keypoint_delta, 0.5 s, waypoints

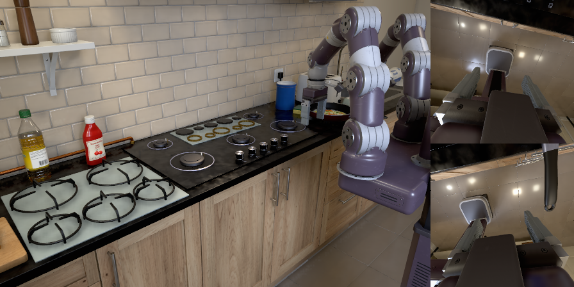R 722 458 1539, 0 100 0, 75 0 66, 94. L 371 410 1244, 0 100 0, 75 0 66, 94. Base. Camera 1523, -1 38 93, 100 2 0

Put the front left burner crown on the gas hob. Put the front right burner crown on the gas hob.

R498501504499499499499500499 L498501503499501500499500500 B592500500
